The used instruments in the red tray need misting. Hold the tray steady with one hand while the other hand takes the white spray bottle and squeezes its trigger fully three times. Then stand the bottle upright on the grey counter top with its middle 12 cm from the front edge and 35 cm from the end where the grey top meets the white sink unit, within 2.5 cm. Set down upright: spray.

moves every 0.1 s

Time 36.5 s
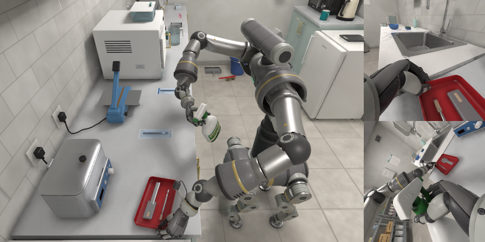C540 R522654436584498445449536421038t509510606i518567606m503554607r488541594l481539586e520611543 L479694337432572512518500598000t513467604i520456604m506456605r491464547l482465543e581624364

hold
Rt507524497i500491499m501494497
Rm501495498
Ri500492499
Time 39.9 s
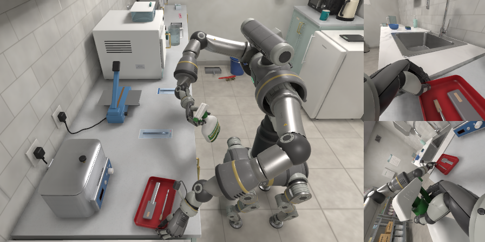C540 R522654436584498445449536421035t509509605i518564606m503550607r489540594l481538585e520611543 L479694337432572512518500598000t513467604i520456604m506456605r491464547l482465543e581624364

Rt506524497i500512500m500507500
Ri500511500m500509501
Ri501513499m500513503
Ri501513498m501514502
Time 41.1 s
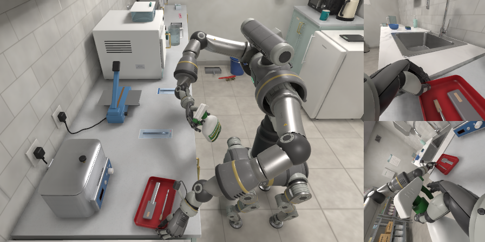C540 R522654436584498445449536421075t510512605i520603597m503596608r489542595l482539586e520611543 L479694337432572512518500598000t513467604i520456604m506456605r491464547l482465543e581624364

R497496499500501501500 Lt501494498i499503499m499503499
R494493498499502502500 Lt499500500i500501500m500501500
R490491496498502503500 Lt500501500i500499500m500499500
R487488494498503504500
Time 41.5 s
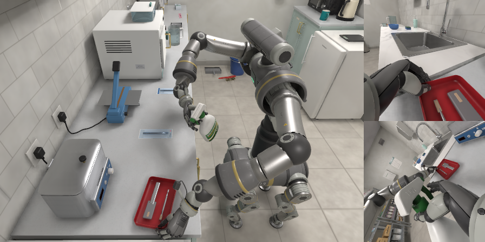C540 R519652435582499443446530422075t511513606i520604597m503596608r489542595l482539586e520611543 L480694337432572512518500598002t513469604i520455605m506455606r491464547l482465543e581624364

R484485493497504506500 Lt500501500i500499500m500499500
R481483493495504507500 L500499500i500498500m500499500
R477482491493505508500 L501495500t500505500i500495500m500495500
R474481489493506510500 L501489499t500508500i500491501m500490500r500502502l500500502
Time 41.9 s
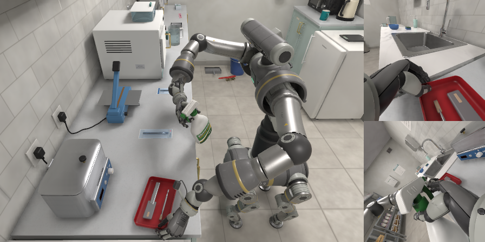C540 R509645430578503437437514423074t512514606i520604597m503596608r489542595l482539586e520613543 L480693337432572512518500598008t513472604i520452604m506452605r491464547l482465543e581624364

R473483489493507511500 L503482499t500511500i500488501m500487500r500502505l500501503
R473485489492507511500 L504477499r500501504l501502505
R475491491492506509500 L506474496i500494500l500501503
R477493491493505508500 L508472492r500500502e527520492
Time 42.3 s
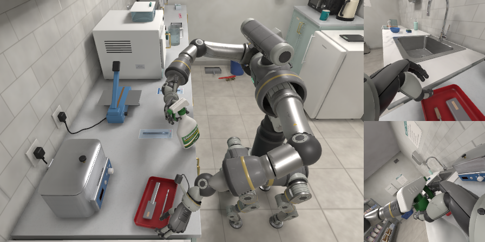C540 R498640426571506430430496428073t513514606i520604597m503596608r489541595l481538585e519619539 L481684336432572512518500598027t513481604i520441605m506441605r491466551l482466547e588623363

R482496492495504507500t498518497i500503498m500507497 L509473491l500500501e532553493
R487496494497503505500t495518497l502495497e499509491 L508478491r500500502e524560498
R489498496497503504500t492518496l502494496e500507493 L509481490500501500500l500500501e513540502
R489497497497503504500t492519496l503495496e500506492 L509478489r500500502l500500501e509520502
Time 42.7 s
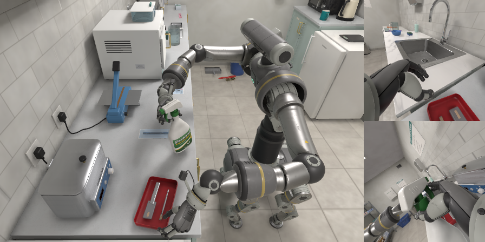C540 R491639422567507426428482433077t511515605i521606595m503603605r489541595l481537585e518624535 L485673332432572513519500598029t512481604i520440605m506440606r491466553l481466548e598643362

R490498496497503504500l504495496e499508491 L512477486
R489498495497503504500e499510492 L511476486l501500501
R490498496498502503500e499510493 L509479488r500500501
R494497498498502502500e499508496 L508483491
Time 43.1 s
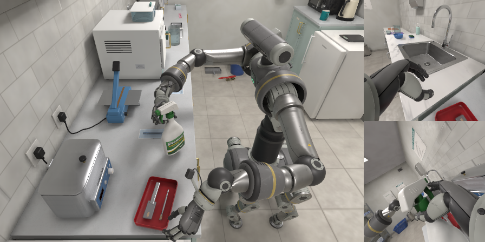C540 R486639420564507423427475437079t510514605i521606595m503603605r489541595l478537585e518629532 L490663326432572513519500598029t512481604i520440605m506440606r491466555l482466549e600647363

R498497499e500503497 L505490495l500501501
Re500500498
hold
R500499501500500500500
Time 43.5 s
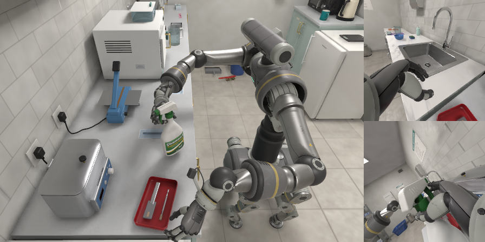C540 R486639420563506423426474438078t510514605i521606595m503603605r489541595l478537586e518630531 L491662325432572513519500598029t512481604i520440605m506440606r491466555l482467550e600647363

hold
R501498500
hold
hold
R501498500
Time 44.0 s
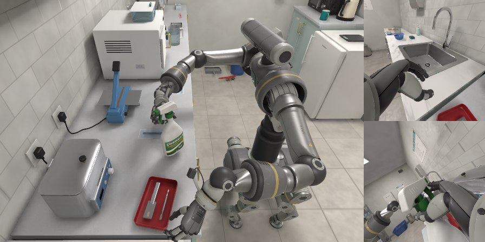C540 R486639420563506423426474438078t510514605i521606595m503603605r489541595l478537586e518631531 L491662325432572513519500598029t512481604i520440605m506440606r491466555l482467550e600647363

R501498500500500501500
hold
R501498501
hold
